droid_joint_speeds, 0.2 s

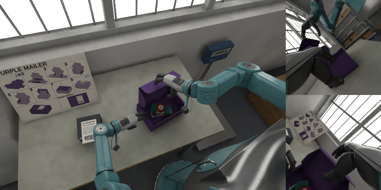R joints 72 16 -75 118 16 -94 73, 482 22 261, 33 7 -94, 92 20 34, 67, tips 15 6 125, 21 88 126, 4 88 126. L joints 42 36 -50 62 132 -70 -103, 464 149 68, 1 -61 -79, 0 79 -61, 66, tips 15 -7 124, 21 -87 125, 4 -88 126. Torso joints 350. Base. Camera 195 343 881, 42 -31 -85, -53 -85 5

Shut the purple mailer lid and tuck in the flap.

[0.33, -0.20, 0.42, -0.59, 1.00, -0.12, -0.42, 0.31, 0.000, 0.000, 0.000, 0.000, 0.000, 0.000, 0.000, 0.000, 0.000, 0.00, 0.01, 0.00, 0.03, 0.00, 0.01, 0.02, 0.47, 0.000, 0.000, 0.000, 0.000, 0.000, 0.000, 0.000, 0.000, 0.000, -0.005, 0.000, 0.000, 0.00]
